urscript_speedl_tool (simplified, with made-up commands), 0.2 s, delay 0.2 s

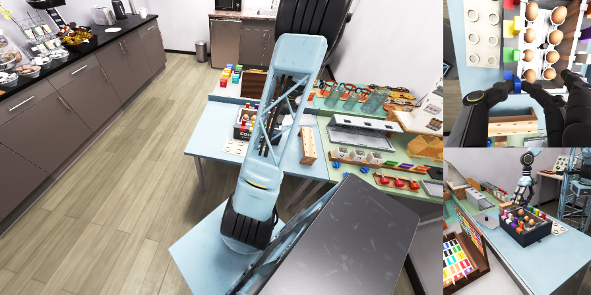R 323 643 737, -10 99 13, 23 -10 97, 10, tips 0 -18 175, 30 95 176, 0 15 178, -30 95 176. Camera 1584, 0 77 64, 100 0 0

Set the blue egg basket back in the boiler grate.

speedl(in_tool([-0.002, -0.003, 0.009, 0.00, 0.00, 0.00]), a=5)
rq_move(255)
set_thumb([0.000, 0.000, 0.000])
set_index([0.000, 0.000, 0.000])
set_middle([0.000, 0.000, 0.000])
set_ring([0.000, 0.000, 0.000])
